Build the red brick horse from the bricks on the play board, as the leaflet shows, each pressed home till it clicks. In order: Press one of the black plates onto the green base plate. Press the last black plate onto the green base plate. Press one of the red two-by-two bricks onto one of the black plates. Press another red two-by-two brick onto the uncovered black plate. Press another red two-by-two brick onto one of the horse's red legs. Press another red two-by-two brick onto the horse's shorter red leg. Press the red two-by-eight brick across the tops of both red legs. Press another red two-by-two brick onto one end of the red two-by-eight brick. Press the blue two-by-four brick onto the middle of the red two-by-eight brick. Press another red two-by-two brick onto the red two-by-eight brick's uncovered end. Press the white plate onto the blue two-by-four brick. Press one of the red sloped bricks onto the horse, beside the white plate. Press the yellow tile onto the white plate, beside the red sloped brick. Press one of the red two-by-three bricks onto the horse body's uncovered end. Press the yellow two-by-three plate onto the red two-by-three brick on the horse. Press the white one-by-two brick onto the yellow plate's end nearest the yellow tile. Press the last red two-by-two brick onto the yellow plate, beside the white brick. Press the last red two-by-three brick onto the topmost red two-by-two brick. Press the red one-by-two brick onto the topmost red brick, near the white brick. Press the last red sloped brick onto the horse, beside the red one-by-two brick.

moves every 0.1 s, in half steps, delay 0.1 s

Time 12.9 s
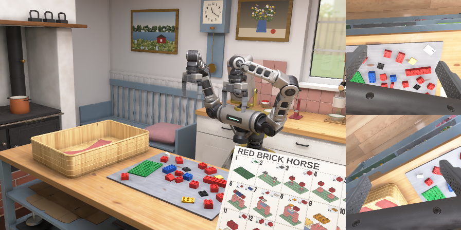C514 R528579671500600500562500421110e545548737 L576581616500600500562500421110e642553627

hold
R500498500 L500498500
R500490500e500490500 L500490500e500490500
R500480500e500478500 L500480500e500478500
R500468500e500466502 L500470500e500468500
R500460500e500460500 L500460500e500460500
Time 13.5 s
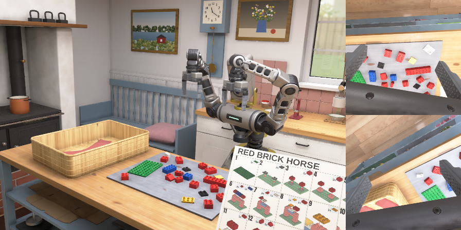C514 R528576671500600500562500421110e545544737 L576578616500600500562500421110e642549628

R500452500e500458498 L500452500e498456500
R500448500e500458496 L500448500e496456502
R500450500e500458496 L500450500e496456502
R500456500e500458498 L500456500e498458500
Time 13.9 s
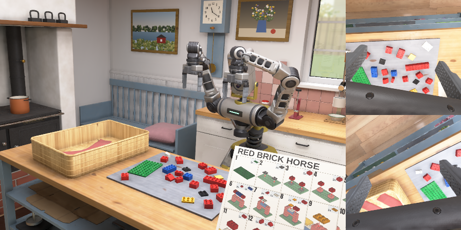C514 R528565671500600500562500421110e545535737 L576568616500600500562500421110e641540628

R500458500e500458500 L500458500e500458500
R500458500e500458500 L500458500e500458500
R500460500e500458500 L500460500e500458500
R500460500e500458500 L500460500e500458500
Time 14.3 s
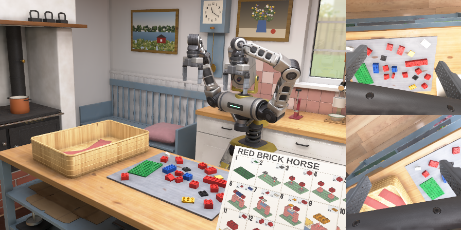C514 R528556672500600500562500421110e545526737 L576558616500600500562500421110e641531628

R500458500e500458500 L500456500e500458500
R500458500e500458500 L500458500e500458500
R500458500e500458500 L500460500e500458500
R500460500e500458500 L500462500e500458500
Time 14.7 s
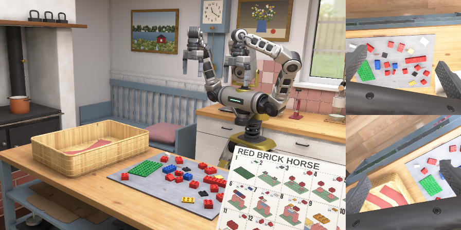C514 R528547672500600500562500421110e545517737 L576549616500600500562500421110e641522628

R500460500e500458500 L500460500e500460500
R500460500e500458500 L500458500e500460500
R500460500e500458500 L500458500e500458500
R500458500e500458500 L500458500e500458500
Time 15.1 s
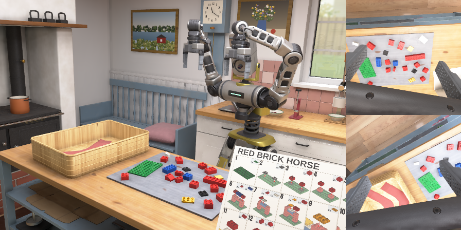C514 R528538672500600500562500421110e545508737 L576541616500600500562500421110e641513628

R500458500e500458500 L500458500e500458500
R500458500e500458500 L500458500e500458500
R500460500e500458500 L500460500e500458500
R500460500e500458502 L500462500e500460498
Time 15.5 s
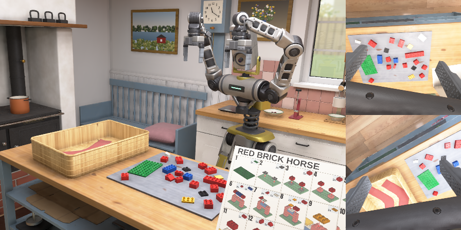C514 R528529672500600500562500421110e545499737 L576531616500600500562500421110e641504628

R500466500e498458504 L500466500e502460498
R500476500e498462506 L500476500e504466496
R500488500e500478504 L500486500e504480498
L500496500
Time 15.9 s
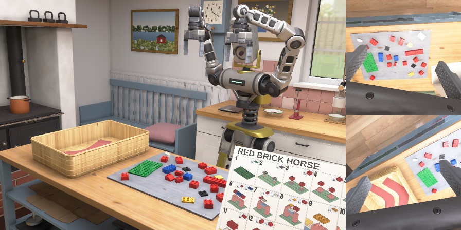C514 R528523672500600500562500421110e545492738 L576525616500600500562500421110e642497627

R500498500
hold
hold
hold
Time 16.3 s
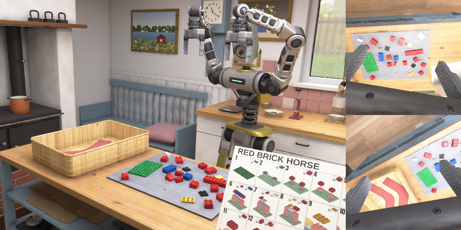C514 R528523672500600500562500421110e545492738 L576525616500600500562500421110e642497627

B501500497
B506500489
B513500476
B520499462
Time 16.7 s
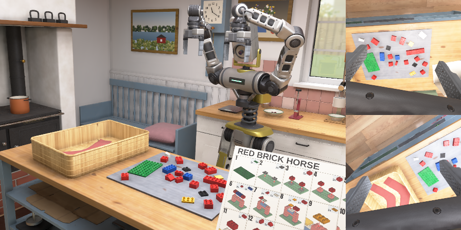C514 R525522673500600500559500419110e544492738 L571525616500600500559500419110e637497625

R494502500 L494502498 B526499450
L494500502 B532498440
B536498432
B538497427
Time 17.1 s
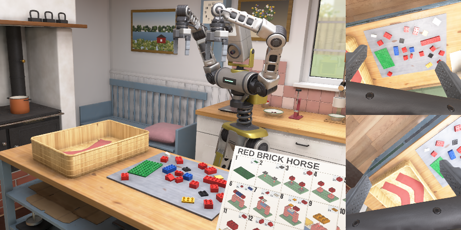C514 R507523682500600500544500410110e537492744 L542525619500600500544500410110e609497616

R498500502 B539497425
B539497425
B537498428
B534498433
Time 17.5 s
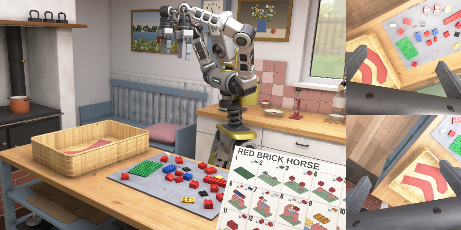C514 R487523699500600500523500403110e530492752 L507525629500600500523500403110e571497612

B530498441
B525499451
B519499463
R502498496 B513500476
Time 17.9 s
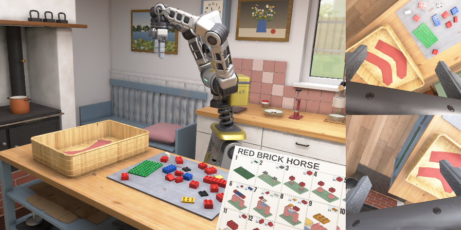C514 R476523713500600500508500400110e526492759 L485525641500600500508500400110e546497613

L504498496 B506500489
hold
hold
L502500500
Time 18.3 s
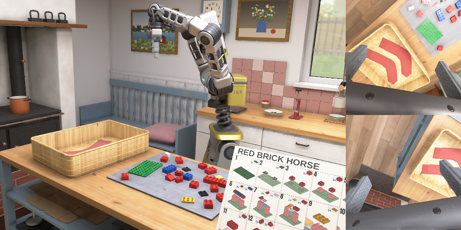C514 R475523714500600500506500400110e526492759 L483525642500600500507500400110e543497614

hold
hold
hold
hold
L498518482498506498500e490516478
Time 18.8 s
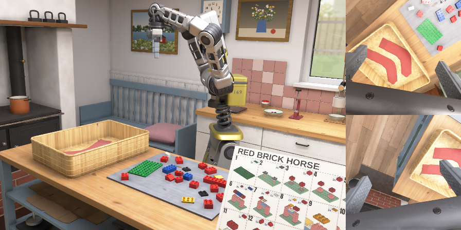C514 R475523714500600500506500400110e526492759 L482525642500600500507500400110e543497614

L495538460494514496500e481536456
L491558436492522492500e479548446
L492568422492528490500
L492574418490530488500
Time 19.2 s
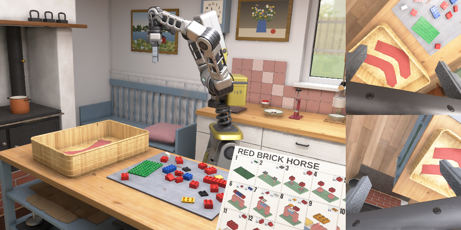C514 R474523714500600500506500400110e526492759 L481536630505600495491495400110e540506603

L492576416490530488500
L490578416490530488500e497538464
L490578414492530488500e497536468
L490576416492530486500e495538472
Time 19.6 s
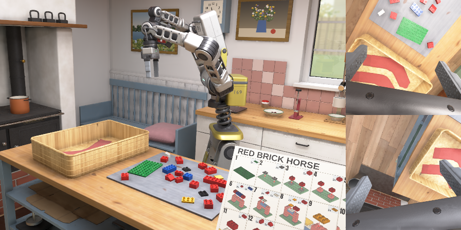C514 R474523714500600500506500400110e526492759 L479551614511599487471491405110e539515595

L492574416492528486500e494538476
L494572412492528486500e496536478
L498570410494530484500e496536478
L504566406494530484500e499544474
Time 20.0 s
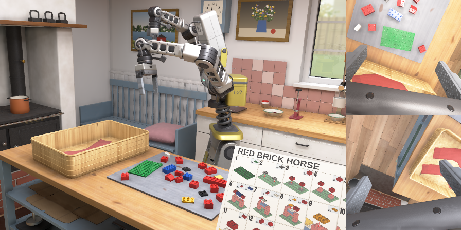C514 R475523714500600500506500400110e526492759 L478569593519596479448492415110e537523590

L510560402494528484500e505548472
L518550400494528484500
L526542398496528482500e515542474
L534534397496528482500e519542474
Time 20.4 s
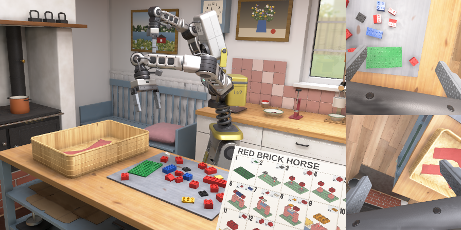C514 R474523714500600500506500400110e526492759 L481579574525593472432496427110e539532584

L540524395496528482500e524540476
L548512395496528480500
L554504397496528480500
L560494401498526480500e536526483
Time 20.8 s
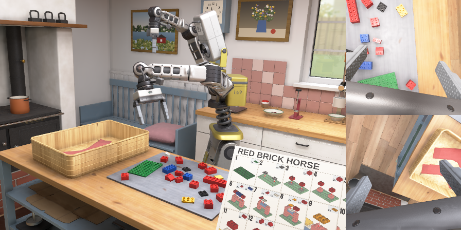C514 R474523714500600500506500400110e526492759 L490584551532588464419506442110e545540580

L564486405498526478500e532530483
L568478407498526478500e532528485
L570472409498526478500
L572468413500524478500
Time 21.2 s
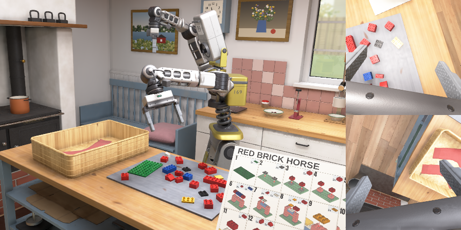C514 R474523714500600500506500400110e526492759 L504581531538582457411519459110e552545576

L572466415500524476500
L572466415500524476500
L572466413501524474500e516518496
L572466413501522474500e508512498
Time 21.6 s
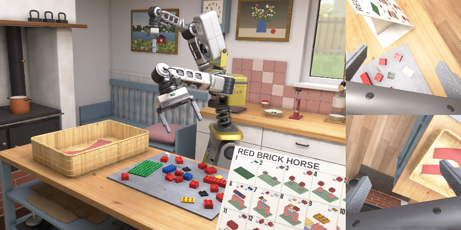C514 R474523714500600500506500400110e526492759 L520574513543576451410536475110e557548575

L572466415501522474500e508500500
L566466421500520476500
L557470429500518480500
L541478447500514484500
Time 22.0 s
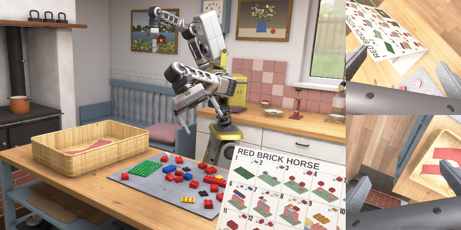C514 R475523714500600500506500400110e526492759 L535567495549568446415552489110e557547575

L527482463500510488500
L512490480
hold
hold
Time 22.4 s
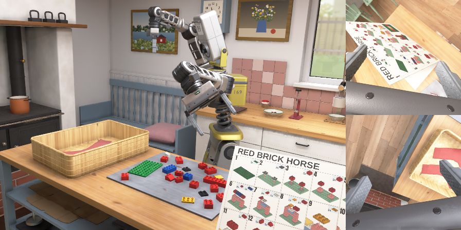C514 R474523714500600500506500400110e526492759 L541565489551565443419558494110e555546576

hold
hold
Le500512500
hold
Le498512500
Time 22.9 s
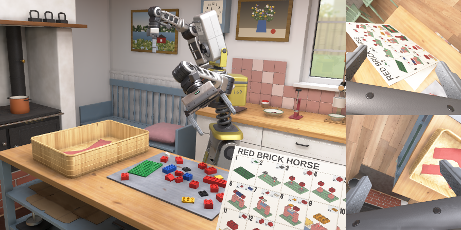C514 R475523714500600500506500400110e526492759 L540565489550565443419558494110e555547576

hold
L500500500500500500500e496514500
Le496514500
hold
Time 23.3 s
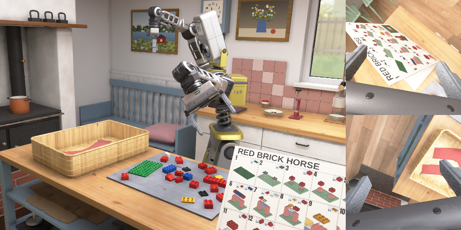C514 R475523714500600500506500400110e526492759 L540565489550565443419558494110e554550576

Le496508500
hold
L500500500e494512500
Le494510500
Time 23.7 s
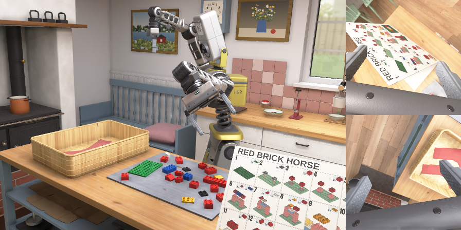C514 R474523714500600500506500400110e526492759 L540565489550565443419558494110e553551575

hold
Le492512500
hold
Le492510500
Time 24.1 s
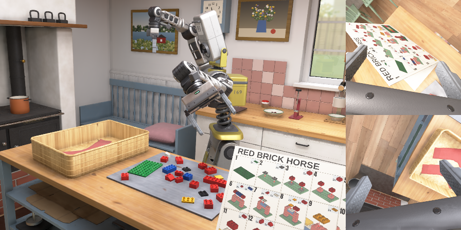C514 R475523714500600500506500400110e526492759 L540565489550565443419558494110e551553576

hold
Le490512500
hold
Le490514502
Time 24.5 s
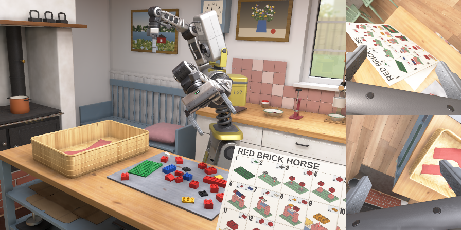C514 R475523714500600500506500400110e526492759 L540565489550565443419558494110e550555576

L502500502500500502500
Re498500500 L508506516504494512500e508514498
L513510530510488522500e526510495
L517514538513486528500e540506491
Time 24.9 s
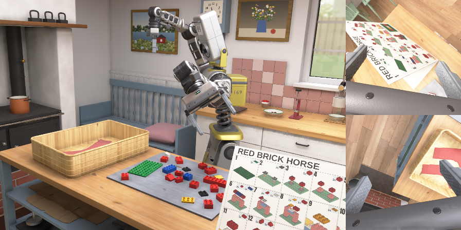C514 R474523714500600500506500400110e526492759 L541565491548569446416553493110e552558575

L517514540513486530500
L517514542515484530500
L517514542515482528500
L515514542515482528500
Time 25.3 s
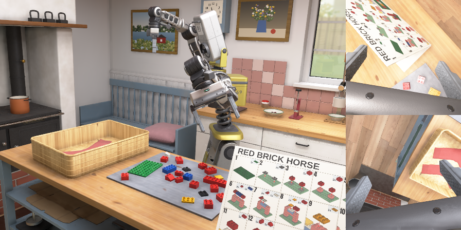C514 R475523714500600500506500400110e525492759 L545568499537583458407535488110e562557574

L515512542517482528500
L515510544519482526500
L515512544519482526500
L517514542519480526500
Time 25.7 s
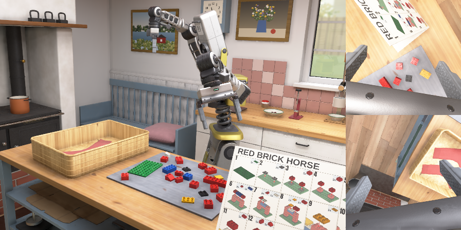C514 R475523714500600500506500400110e525492759 L548571509524593473404518478110e575551575

L517512542520480524500
L515512542522480524500e546486511
L515512542522480522500e546484513
L515508540520482520500e542488513
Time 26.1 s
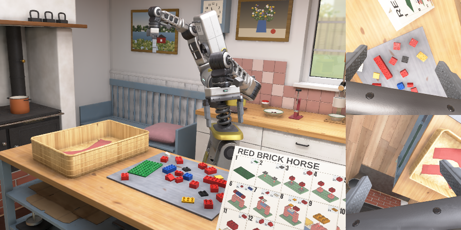C514 R474523714500600500506500400110e526492759 L552573519508599491407504464110e586548577

L511506534518484516500e534490513
L508504520512490510500e518492506
Le506496502
hold
